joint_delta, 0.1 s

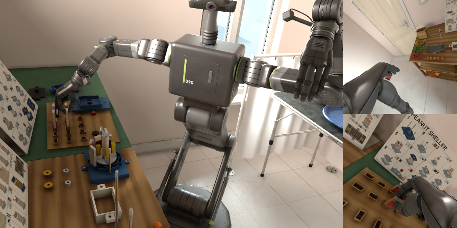R joints 122 111 -124 128 43 -77 72, 316 -518 98, 0 0 -100, 68 -74 0, 5, tips 15 35 124, 24 55 126, 7 56 125, -10 41 57, -21 40 52. L joints 111 61 -47 91 80 -115 24, 419 395 478, 0 0 -100, -100 0 0, 96, tips 15 12 123, 21 -106 124, 4 -106 125, -13 -107 122, -28 -104 102. Torso joints 274. Base. Camera 1345 381 816, -82 -32 -47, -40 91 8

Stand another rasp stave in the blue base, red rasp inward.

R502500520507515483492495t502517494i498491497m499492497r499501499l500500500 B500500500
